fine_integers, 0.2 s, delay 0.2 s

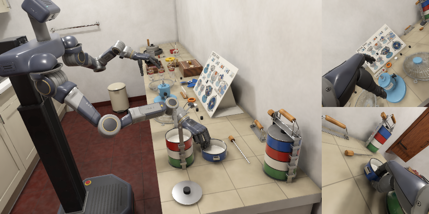R 685 -333 821, 20 -27 -94, 56 -75 34, 0, tips 17 41 123, 21 56 123, 4 55 122, -10 40 66, -21 39 59. L 512 219 1031, 33 -7 -94, -92 19 -34, 96, tips 15 12 123, 23 -106 124, 6 -106 125, -10 -40 66, -21 -39 60. Base. Camera 464 -1154 1471, 5 89 -46, 99 -12 -12
68537,-33262,82098,26657,8834,1534,0,1665,4088,12348,2119,5570,12314,389,5505,12173,-989,4011,6584,-2148,3902,5944,51244,21894,103147,-18259,22463,-3945,9600,1505,1227,12299,2323,-10557,12428,592,-10614,12531,-974,-4039,6644,-2095,-3869,6001,0,0,0

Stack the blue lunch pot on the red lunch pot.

68542,-33242,82955,26634,8826,1542,0,1734,5660,11757,2111,4729,11924,394,4883,11866,-996,3937,6591,-2177,3905,5956,51245,21925,103140,-18256,22461,-3944,9600,1501,1195,12310,2262,-10562,12425,546,-10616,12531,-979,-4049,6623,-2139,-3889,6062,0,3,0
